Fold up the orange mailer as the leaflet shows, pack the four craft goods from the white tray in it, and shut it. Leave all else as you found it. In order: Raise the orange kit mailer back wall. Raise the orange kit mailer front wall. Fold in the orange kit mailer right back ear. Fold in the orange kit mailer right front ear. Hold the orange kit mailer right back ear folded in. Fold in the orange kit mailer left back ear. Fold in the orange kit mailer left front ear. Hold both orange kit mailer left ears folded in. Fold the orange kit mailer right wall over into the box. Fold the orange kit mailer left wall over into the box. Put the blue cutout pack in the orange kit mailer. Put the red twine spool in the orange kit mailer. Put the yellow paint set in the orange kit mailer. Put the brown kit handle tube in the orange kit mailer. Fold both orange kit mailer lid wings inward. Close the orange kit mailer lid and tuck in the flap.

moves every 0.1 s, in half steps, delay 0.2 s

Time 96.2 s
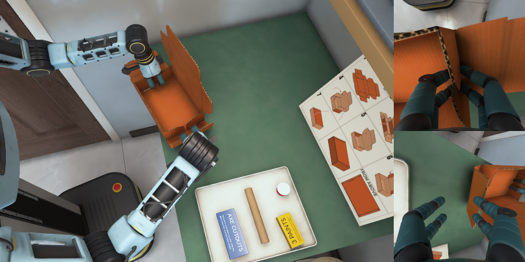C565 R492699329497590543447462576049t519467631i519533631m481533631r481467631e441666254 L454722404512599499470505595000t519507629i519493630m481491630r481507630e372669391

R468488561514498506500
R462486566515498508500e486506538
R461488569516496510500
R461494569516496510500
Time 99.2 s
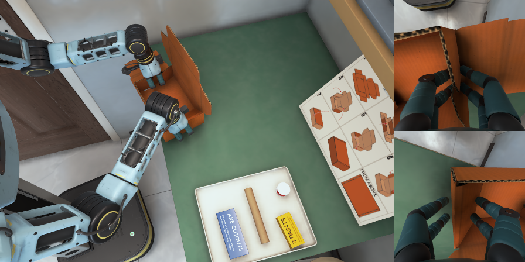C565 R476717356512596523448486584044t519476631i519536631m481529631r481475631e434666274 L454722404513599499470505595000t518507629i519493630m481491630r481506630e372669391

R495508487499500494500t500505500i500499500r500506500
R497508490498502492500t500506500i500500501r500506500
R500506491t500505500m500499500r500506500
R501508493t500505500m500499500r500506500
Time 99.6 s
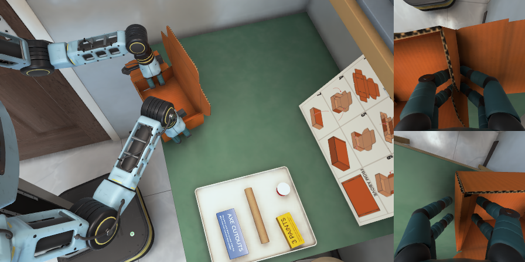C565 R475718354516596523448488585040t519481631i519537631m481531631r481481631e433668272 L454722404513599499470505595000t518507629i519493630m481491630r481506630e372669391

R503508492499500498500t500506500i500500499r500506500
R502508495t500505500m500499500r500506500
R503508496t500505500r500506500
R501508497t500506500m500499500r500506500
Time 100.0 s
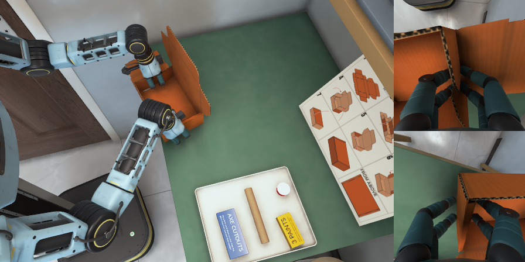C565 R475719352519596523449490585033t519489631i519539631m481532631r481489631e433668271 L454722404513599499470505595000t518507629i519493630m481491630r481506630e372669391

Rt500502499i500495500m500495499r500504498
Rt500510494i500480498m500480495r500516491
R500504500t500518488i500464491m500464487r500529480
Rt500522485i500458484m500458480r500535472
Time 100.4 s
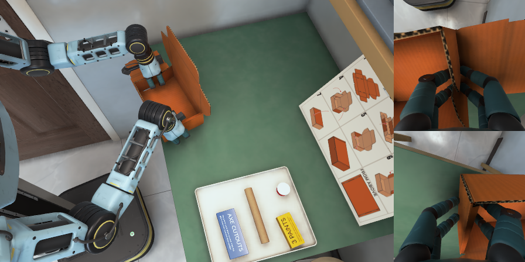C565 R475719352519596522448490585028t519494631i519538630m481533631r481493631e433668271 L454722404513599499470505595000t518507629i519493630m481491630r481506630e372669391

Ri500462485m500461482
Ri500468487m500466484r500534472
Rt500518489i500472487m500471486r500532475
Ri500472486
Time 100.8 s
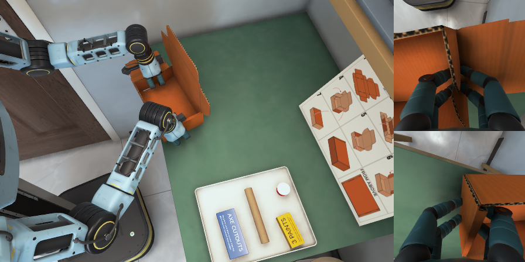C565 R476720351519596522449490585003t519500626i519519628m481518628r481499628e433669270 L454722404512599499470505595000t519507630i519493630m481491630r481506630e372669391

Rt500518490
R497498495 L498516487
R496498470500502500500 L503508467499498498500
R497498445500506500500i500470485 L509502446
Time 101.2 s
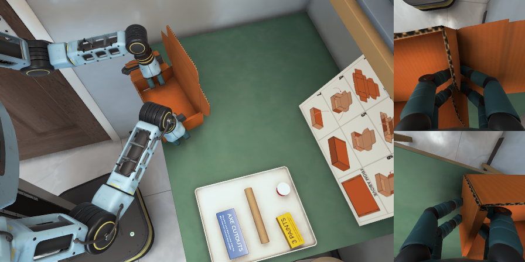C565 R476720351519596522449491585003t519501627i519520628m481519629r481500628e433669270 L454722404513599499470504595000t519507630i519493630m481491630r481506630e372669391

R501498426500508500500 L511502429
R501498417501508502500i500469483m500469484r500531475 L514502421499498498500e507514461
R500500415501508502500 L513504419499496498500
R499500418500508500500e478512435 L514504421
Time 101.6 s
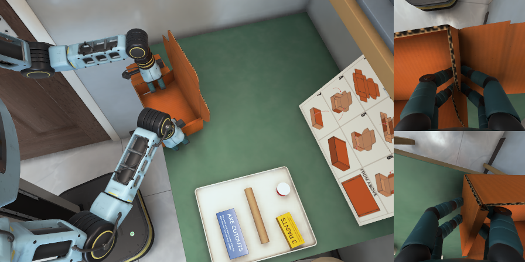C565 R475720344520596521451491587003t519502627i519521629m481520629r481501628e431671263 L455722398512599499469505595000t519508630i519494630m481491630r481506630e372670389

R497500419500508500500 L515504423499496498500
R500500420500508500500 L515504423
R500502420500508500500 L515504423499496498500
R501502430498508501500t500516490r500530476 L513504433
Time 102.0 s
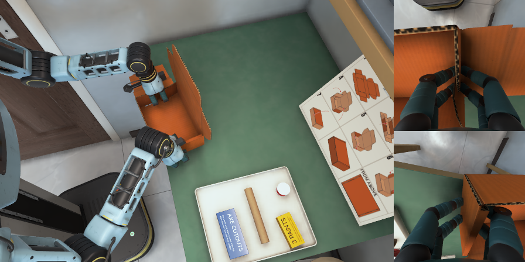C565 R475720329521596521456490589003t519502627i519521629m481520629r481501628e427673249 L458722384513599500467505594000t518508630i519494630m481491630r481505630e375672381

R500500455 L507504456
R498500479
R497500495500500500500i500468482
hold
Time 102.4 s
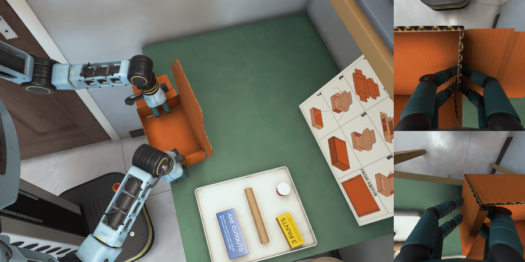C565 R475720319521596520459490591003t519502628i519521629m481520629r481501628e425673242 L460722375513599500466505594000t518508631i519494630m481491630r481505630e376673378

Lr500487493
hold
hold
hold
Rt500515491i500468481r500530477
R497498499
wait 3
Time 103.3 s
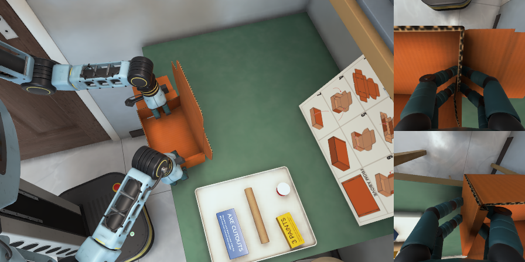C565 R475720318522596520460490591003t519501628i519520629m481520629r481500629e425673241 L460722374513599500466505594000t518508631i519494630m481491630r481505630e376673377

Rt500510495i500473486m500475489r500524484 Lt500493497i500508497m500507497r500493497
Rt500505498i500481491m500483494r500517490 Lt500499500i500501500m500501500r500499500
Rt500503499i500486494m500487496r500513493 Lt500502500i500498500m500498500r500502500
Rt500502499i500490496m500491497r500511494 L499504498t500504500i500496500m500496500r500504500
Rt500501500i500493497m500493498r500509496 Lt500510500i500490500m500490500r500511500
Ri500495498m500494498r500507497 Lt501513500i500487500m500490500r500514500
